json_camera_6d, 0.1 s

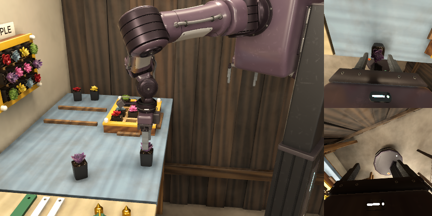R 386 -127 1423, -2 92 40, 94 15 -30, 110. L -54 118 1033, -2 92 39, 8 -39 92, 57. Base. Camera 1411, 2 -92 -40
{"right": {"position": [0.386, -0.127, 1.423], "rotation": [0.332, -0.372, 0.867, 0.943, 0.150, -0.297], "gripper": 0.110}, "left": {"position": [-0.054, 0.118, 1.033], "rotation": [-0.996, -0.049, 0.071, 0.085, -0.390, 0.917], "gripper": 0.057}, "base": [0.000, 0.000, 0.000]}

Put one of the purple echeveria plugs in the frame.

{"right": {"position": [0.386, -0.127, 1.424], "rotation": [0.332, -0.371, 0.867, 0.943, 0.150, -0.297], "gripper": 0.110}, "left": {"position": [-0.055, 0.144, 1.044], "rotation": [-0.996, -0.050, 0.071, 0.085, -0.391, 0.917], "gripper": 0.057}, "base": [0.000, 0.000, 0.000]}
